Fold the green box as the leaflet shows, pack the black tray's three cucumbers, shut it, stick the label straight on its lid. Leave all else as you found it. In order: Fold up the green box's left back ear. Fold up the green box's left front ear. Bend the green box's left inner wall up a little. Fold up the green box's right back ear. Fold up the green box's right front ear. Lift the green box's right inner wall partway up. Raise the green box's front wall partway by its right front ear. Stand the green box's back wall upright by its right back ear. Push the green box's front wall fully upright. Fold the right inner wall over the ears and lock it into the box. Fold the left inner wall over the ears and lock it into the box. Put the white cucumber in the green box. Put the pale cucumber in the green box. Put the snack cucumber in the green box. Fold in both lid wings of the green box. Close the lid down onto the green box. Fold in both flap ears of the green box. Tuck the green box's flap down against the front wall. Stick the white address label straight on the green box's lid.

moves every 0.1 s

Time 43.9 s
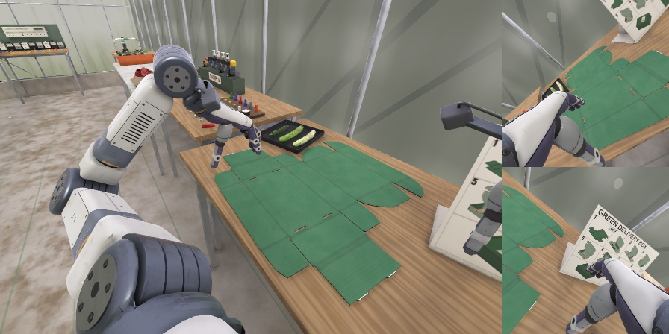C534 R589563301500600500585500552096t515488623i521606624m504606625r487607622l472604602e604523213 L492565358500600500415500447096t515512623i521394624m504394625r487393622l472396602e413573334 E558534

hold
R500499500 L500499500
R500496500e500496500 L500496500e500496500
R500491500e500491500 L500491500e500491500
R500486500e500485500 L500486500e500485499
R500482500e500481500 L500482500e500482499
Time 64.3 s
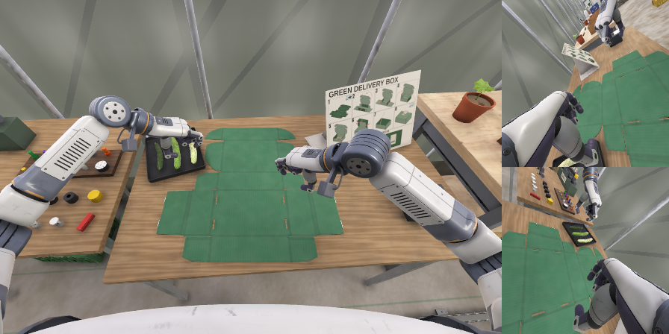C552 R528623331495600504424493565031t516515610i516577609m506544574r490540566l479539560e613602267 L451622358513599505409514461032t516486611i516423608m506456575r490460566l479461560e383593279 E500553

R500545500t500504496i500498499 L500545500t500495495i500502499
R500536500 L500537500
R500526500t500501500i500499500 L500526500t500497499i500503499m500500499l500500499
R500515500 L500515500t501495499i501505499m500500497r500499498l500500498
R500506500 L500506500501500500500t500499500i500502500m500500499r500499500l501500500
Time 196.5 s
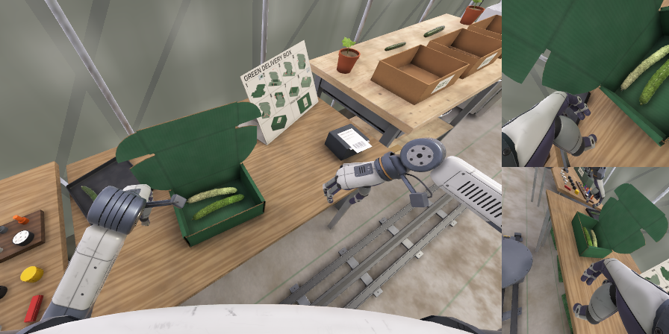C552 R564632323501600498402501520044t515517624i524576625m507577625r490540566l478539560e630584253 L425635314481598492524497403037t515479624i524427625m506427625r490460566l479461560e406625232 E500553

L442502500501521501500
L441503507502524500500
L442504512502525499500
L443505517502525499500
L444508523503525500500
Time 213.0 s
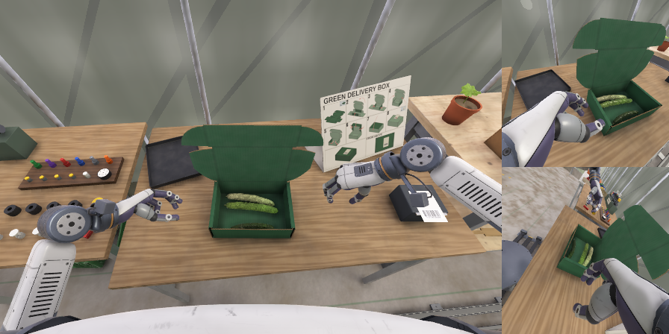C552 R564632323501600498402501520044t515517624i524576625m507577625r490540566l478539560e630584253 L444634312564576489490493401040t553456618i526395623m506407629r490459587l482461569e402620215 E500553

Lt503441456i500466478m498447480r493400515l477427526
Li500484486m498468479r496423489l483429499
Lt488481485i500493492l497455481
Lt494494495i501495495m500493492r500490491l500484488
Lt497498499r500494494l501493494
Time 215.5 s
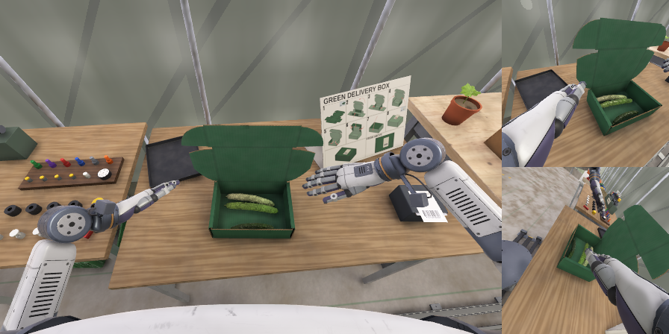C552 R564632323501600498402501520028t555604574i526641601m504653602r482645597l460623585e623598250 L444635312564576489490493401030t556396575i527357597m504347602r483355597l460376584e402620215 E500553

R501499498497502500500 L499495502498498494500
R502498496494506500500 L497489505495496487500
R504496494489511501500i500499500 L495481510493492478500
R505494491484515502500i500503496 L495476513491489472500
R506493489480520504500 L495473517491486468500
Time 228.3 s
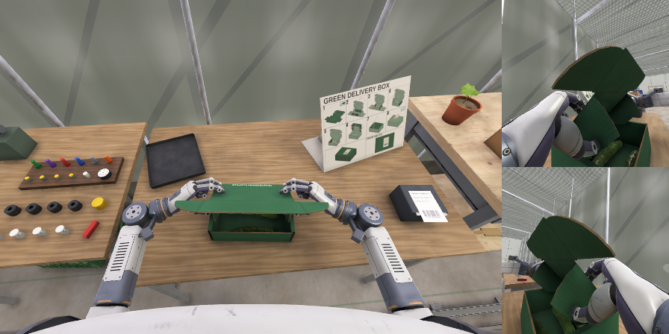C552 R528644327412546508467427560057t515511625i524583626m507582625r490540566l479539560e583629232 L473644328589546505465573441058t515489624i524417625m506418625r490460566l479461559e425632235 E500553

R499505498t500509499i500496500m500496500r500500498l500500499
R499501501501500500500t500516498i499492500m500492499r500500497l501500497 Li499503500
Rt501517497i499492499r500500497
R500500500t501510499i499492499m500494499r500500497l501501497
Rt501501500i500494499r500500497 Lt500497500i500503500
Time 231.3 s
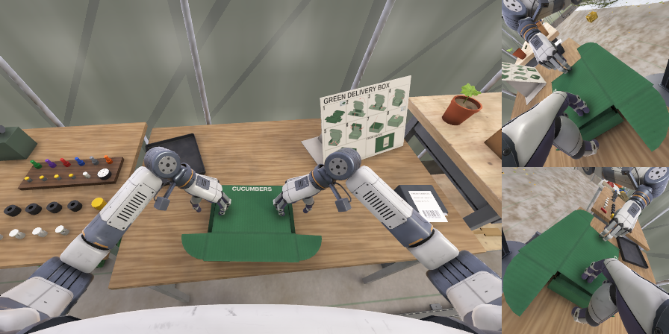C552 R533651323510599494400510502056t515511624i524582625m507582625r490541566l479539559e602612265 L468650324490599495400491502055t515488624i524420625m506418625r490460566l479461559e403618266 E500553

R498504484503499493500 L501504484503501507500i500499501
R499502474503499497500 L500502474503501503500
R500500464503500500500 L500501464503500501500i500498500
R500500460 L500501459502500500500e488503467
R499500464501500500500 L500501464501500500500
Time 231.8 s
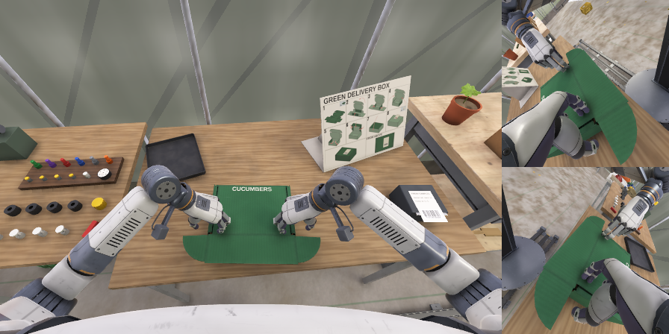C552 R533651308514599499401514502056t515511624i524582625m507582625r490541566l479539559e607612257 L468651309486599500401486502055t515488624i523419626m506418625r490460566l479461559e398619256 E500553

R499500474501500500500 L500501474501500500500i501498500
R500500487 L500500487
hold
hold
hold
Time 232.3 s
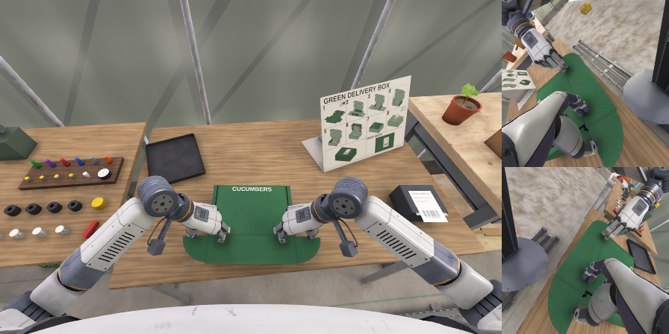C552 R532651302514599500401514502056t515511624i524582625m507582625r490541566l479539559e610612252 L468651304486599500401486502056t515488624i524418626m506418625r490460566l479461559e396618250 E500553

hold
Li499500499
R500501501
hold
hold
Li500500501
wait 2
R500501499500500501500 L499501499500500498500
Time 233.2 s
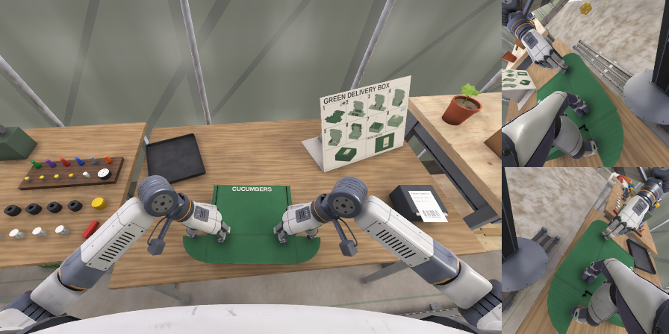C552 R532651303514599500401514502056t515511624i524582625m507582625r490541566l479539559e609612252 L468651304486599500401486502056t515488624i523418626m506418625r490460566l479461559e396618251 E500553

R501504495500500508500 L498505495500500492500i501500500
R501507492500499515500 L498508491500500485500
R501508493500499519500e511496472 L498508492500500481500
R501507497500500519500 L498508496500500481500
R502507500500501519500 L498508500500500481500
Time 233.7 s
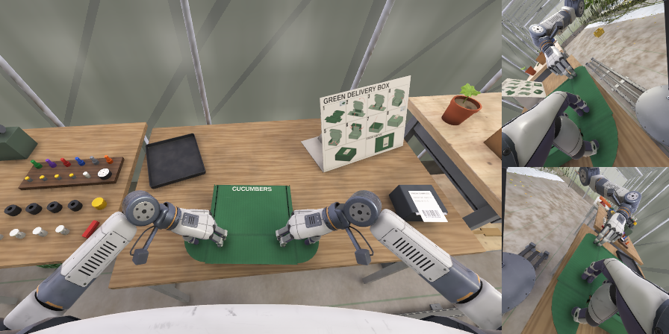C552 R532654300486599500401486501056t515511624i524582625m507582625r490541566l479539559e614610242 L468654301514599500401514502056t515489624i524418626m506418625r490460566l479461559e391617240 E500553

R502508501500500519500 L498508501499500481500
R502508500500500520500 L498508501500500480500
R502508500500500520500 L499508500500500480500
R501508500500500520500t500501500 L499508500500500480500
R500508500500500520500 L500508500500500481500
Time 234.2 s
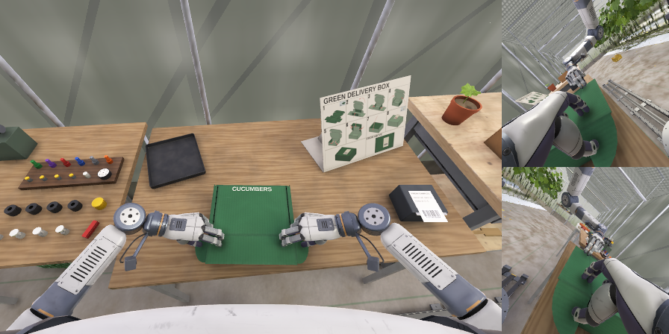C552 R532657301453588501412453501056t515511624i524582625m507582625r490541566l479539559e612611233 L468657301547588500412547502056t515488624i524418626m506418625r490460566l479461559e393618232 E500553

R499508500500500518500 L500507501500500482500
R499507500500500517500 L501507500499500482500
R499506500500500516500t500500501 L502506500499500484500
R498505500500500514500 L502506500500500487500
R498504500500500510500 L502504500500501491500t501501501
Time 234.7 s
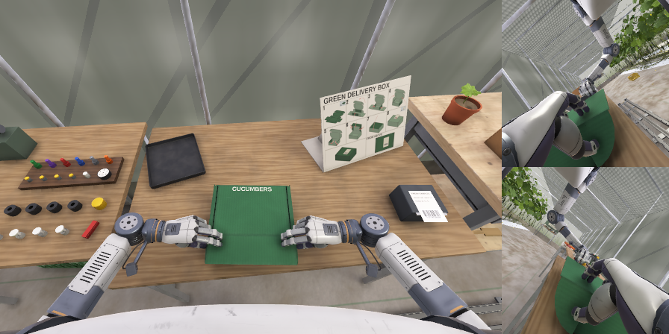C552 R530660300431572501428431502056t515511625i524582625m507582625r490541566l479539559e604618230 L469660301569572499428569501056t515489624i524418626m506418625r490460566l479461559e400622230 E500553

R499503500500500506500 L502503500500501494500
L501501500500500497500
hold
R499500500 Lt500499500
Rt500500499 Lt500499499
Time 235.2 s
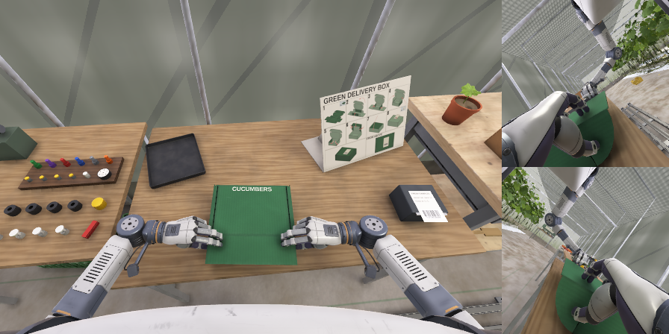C552 R530660300428570501430428502056t515511625i524582625m507582625r490541566l479539559e602619230 L469660301572570499430572501057t515490625i524418626m506418625r490460566l479461559e402623230 E500553

hold
Lt500498499
hold
R500500500501500501500
R499502500503500501500t500501500 L500502500502500499500
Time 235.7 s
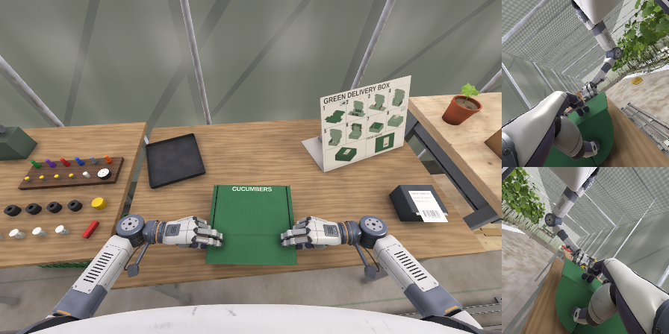C552 R530660300428569502431428501057t515511624i524582625m507582625r490541566l479539559e602619230 L469660301572570499430572501057t515490624i524418626m506418625r490460566l479461559e402623230 E500553

R499503500505499501500 L501503500505500498500
R499504501507499501500 L501504500507500498500
R499504501508500502500 L501504501508500498500t500498501
R499504501508500502500 L501504501508500499500i499500500
R499504501507500501500 L501504501508500499500
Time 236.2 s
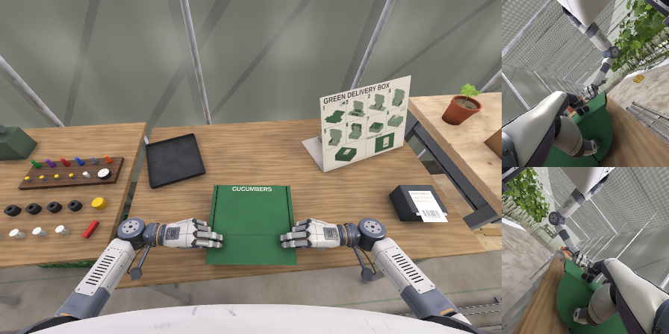C552 R530662301426567510432427491056t515511624i524582625m507582625r490541566l479539559e600621229 L470662302574567508433573510056t516487625i524417626m506417625r490460566l479461559e404624229 E500553

R499504501506500500500t500501501 L501504501507500499500
R499503501505500501500 L501503501505501499500t499500500
R499503501503499502500 L501503501503501499500m500501500
R499503501502499503500 L501503502502501498500t499501500
R498504501501499504500i500498500m499499501 L501504502501501496500i500502499
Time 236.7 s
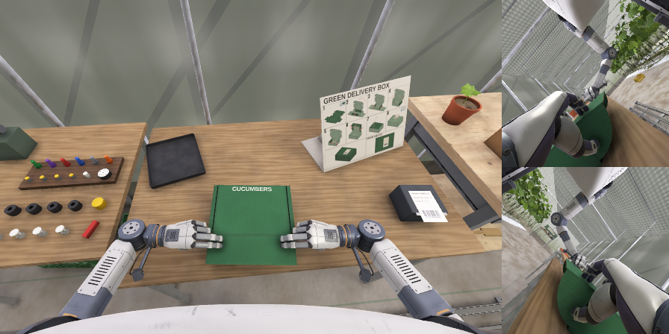C552 R530662302424563514435425485057t516512625i524584625m507583625r490541566l479539559e598622229 L470662302576563512436575517057t515488625i523416626m506417625r490460566l479461559e405625229 E500553

R498504501500499505500t499501500 L502504502500501494500m500502500
R498504501499499506500 L502504502499501494500t500496500i500502500r500500499
R498504501499499506500m500498500 L502504501499501494500t501492499i500503500m500503499r500500498l500500498
R498504501499499505500i500497501 L502503501499501495500r500500497
R498503501499499503500 L502503501r500500497l500500497
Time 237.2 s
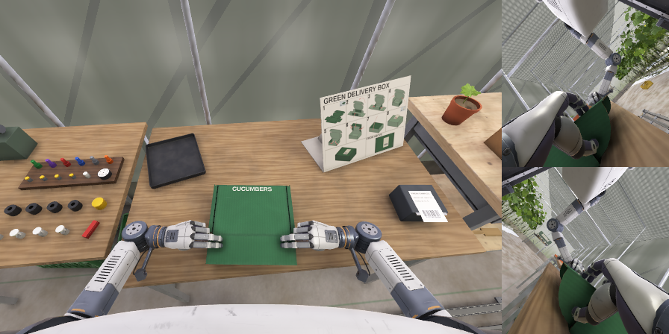C552 R529663302418556512443419485057t515511625i524583626m506583626r490541566l479539559e595624231 L470663303582556510443581517056t515487624i524416625m506417625r490460564l479461558e408626232 E500553

Rt500501499 L503502501499500498500t501494500m500503500r500500497
Lt501496500r500500497l501499498
Ri500496499m500498499 L503502500t501497500i500502500m500502500l500499498
Lt502498500r500499499
Lt502499500i500501500m500501500l500500501
Rt501502501 Lr500499501
Lt501500500r500500502
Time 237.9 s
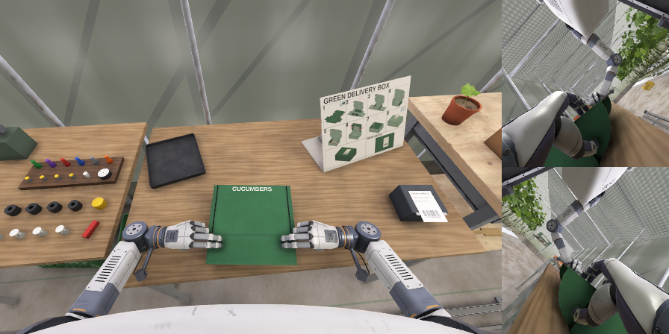C552 R529663302418555512443419485057t515511624i524583625m506582625r490541566l479539559e595624231 L470663303583555510444581516057t515488624i524416625m506417625r490459561l479460556e409627232 E500553

R499502500500501499500 L503501500500500502500m500501500l500501502
R499501500500501496500 L502500500500500504500r500500502
R499500500499501493500 L501499500500499507500t502498501r500500501
R500499500499502491500m501498500 L501498500499498509500t502497501l501500500
R500500500502502492500i499496500 L500499500502498508500r500500499l501499499
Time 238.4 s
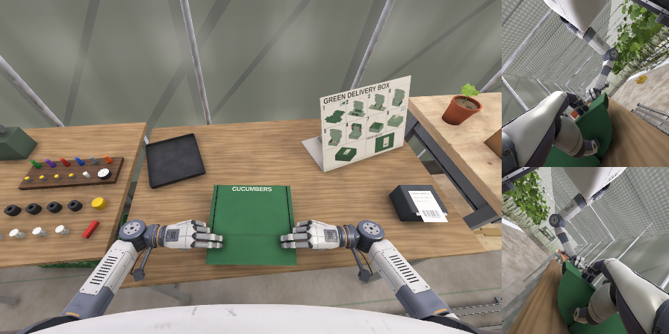C552 R529662301424563514435425486056t515511625i524583625m506582625r490541566l479539559e597622229 L470662302577563512436575516057t516487625i524416625m506417625r490459563l479461557e406625229 E500553

R500502500506501494500 L500501500506499505500t500497500i499502501m500502500
R501501500509502491500 L500501500509498508500
R501498499511505484500t500500499m500498500e516488485 L500498500511496516500t500499500r500500499l500500499
R501497499513506481500 L499496499513494519500t499500500i500501500
R501498498515507483500t500499500 L500497498515493517500t499503500i501502500r500500502l500500502
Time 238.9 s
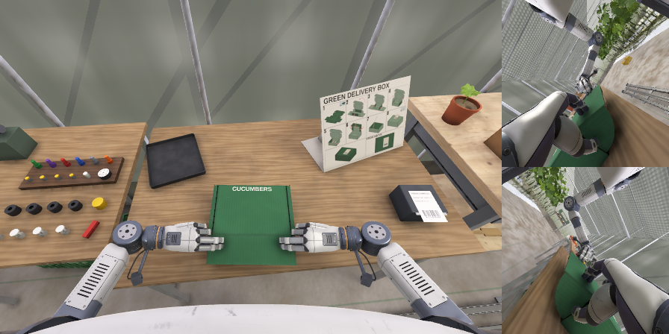C552 R530661302440574531420444479056t515512624i523583625m507583625r490541566l479539559e603618223 L469661303561574529421556524055t516486625i523416626m506416625r490459562l479460556e403623223 E500553

R501499499516507485500 L500499498516493515500i501503500l500500502
R500500498516508485500i501495500 L500499498516492515500
R500500499512506488500 L500500499512494512500r500500502l500500502
Rm499498500 L500501500506497506500i501504500m500502501
R501502502501501497500m499500500 Lm500500501
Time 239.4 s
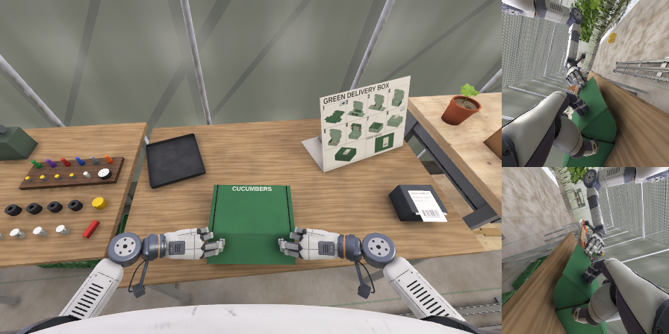C552 R531660302456575549410463477055t515511624i523583625m506581625r490541566l479539559e605614215 L469660303545575548411537526057t515488625i524415626m506418625r490459565l478460559e402620213 E500553

Rm500501500 Li501505500r500501501l500501501
Lm500499500
R501503501500501498500i500494501m500501500 L500502501499499503500i500506500
R500502500501503495500m500501500 L500497498496496509500
R500501499502506491500 L501490496493493515500i500507499
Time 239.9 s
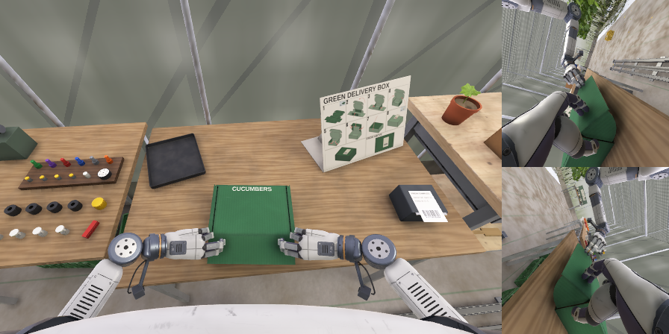C552 R531659301460576551408466479056t515511624i524583626m506582625r490541566l479539559e605613213 L468659301538580547407531521055t515488625i524419626m506417625r490460566l478461560e401619212 E500553

R498499497503510485500 L503483495488491519500e494498505
R496498496503513480500i501494499 L506479498483489519500i500499500e504508518
R495497496503514478500i501494499e475510477 L510479509476489516500i500496501e515519543
R496497498502515479500 L513481521471489511500e522524565
R497498499501513483500 L517485530472490507500i500498500e527520573
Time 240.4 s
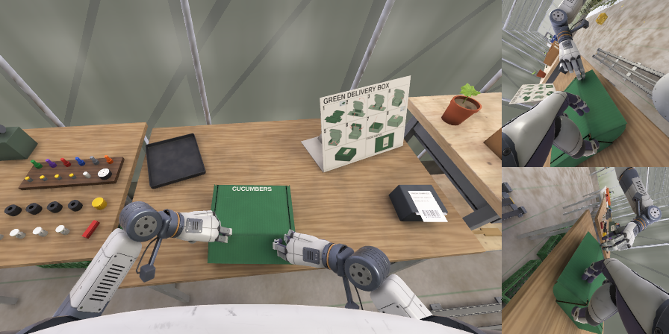C552 R530657299497581559400497499055t515511624i523580625m506582625r490541566l479539559e598615205 L472650304507598517400508498056t515488625i524419626m506417625r490460566l478461560e404624228 E500553

R497500500500510487500 L520489532477491505500e529513566
R492504497501505493500i501498500 L522496528489492504500e526508544
R486507495502502497500i501500500 L521504522499493504500e521506521
R476510490503501499500i502504501 L517511515505495503500
R467512487504500499500i502509502 L512514511506497502500
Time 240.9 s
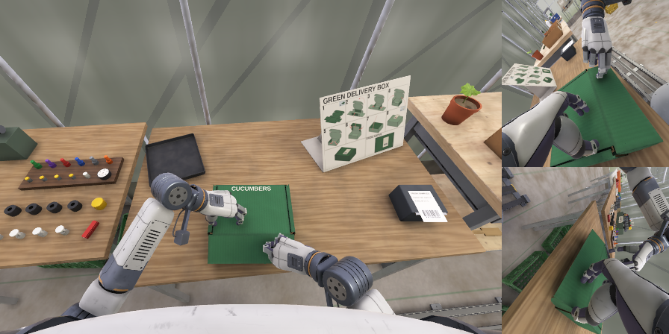C552 R522658296507579561400504506051t515511624i523571624m506582625r490541566l479539559e582620198 L481651315499600507401500485056t515488625i524418625m506417625r490460566l478461560e416629247 E500553

R463514486505500499500i502512502 L505516507
R465515488505500499500i502514502 L501515503
R472515490i502514501 L500513501
R480515495502500500500i502512500e487501495 L499516500i499499500
R490515503i501509500e499504505
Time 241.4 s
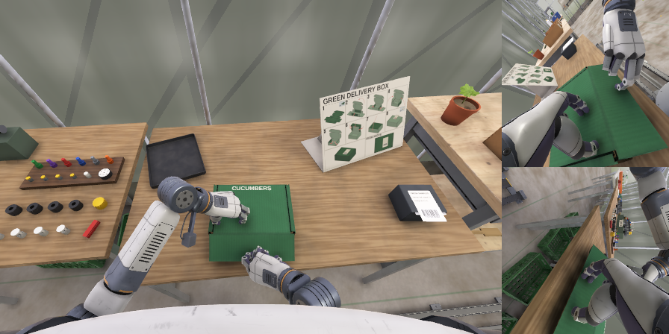C552 R508664292507574567400505506057t515511624i525584626m506582625r490541566l479539559e571620192 L483654317500600510401501485057t514490624i523420625m506417625r490460566l478461560e418629248 E500553

R496515510e505506512 L498516501499500501500i500497501
R499514514e504507514
R500513516i500503499e501508514 L497516501t501498500i500496501
R501513518i500501499e499509515 Lt502497500i500495501
R502512520i499496500m501503502e498509515 Li501495501
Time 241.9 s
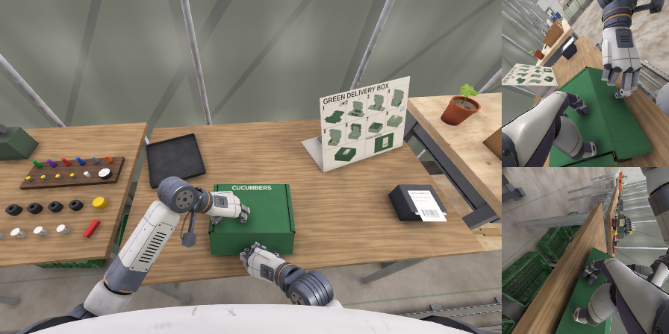C552 R508669297507574567400504505058t515511624i525588625m506580623r490541566l479539559e573623198 L483654318500600510401501484056t513490624i523419625m506417625r490460566l478461560e418630248 E500553

R502509520i499494500e498508514
R502507518m500504503e497507513 Lt503497501i502495501
R502505516e497506511 Li502494501
R501504515m499504503e497505510 Lt504497501
R501503514
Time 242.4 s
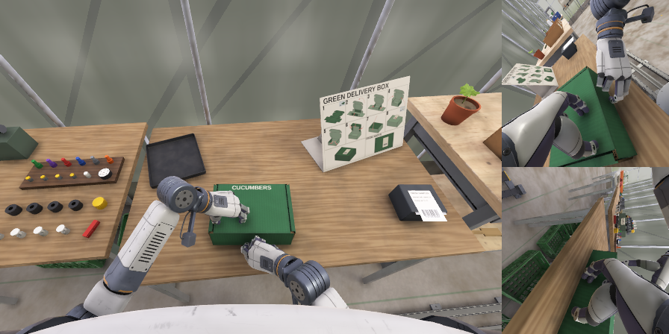C552 R508671302507574567400505505056t515511624i524583625m507582625r490541566l479539559e573625204 L483653318500600510401501484056t514489624i523419625m506417625r490460566l478461560e418630248 E500553

R501502512 Li502494501
R501501510m498503502
Rm498503501 Li502493501
Lt504497500
hold
Rm497503501 Li502492501
